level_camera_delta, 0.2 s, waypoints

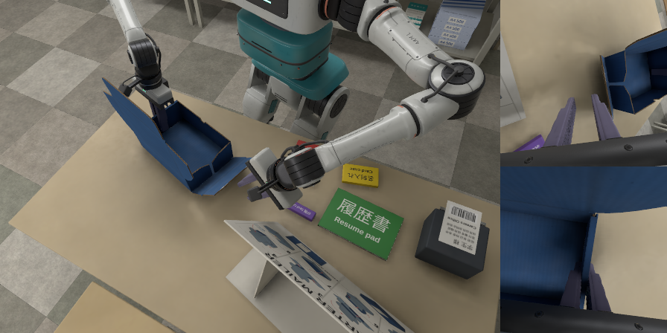R -327 794 696, -7 99 -8, -71 0 70, 9. L -50 732 418, -45 83 32, -56 -54 62, 30. Base. Camera 823, -5 83 55, 100 6 0

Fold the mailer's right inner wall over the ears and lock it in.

R500502500500500500491 L500498501 B500500500
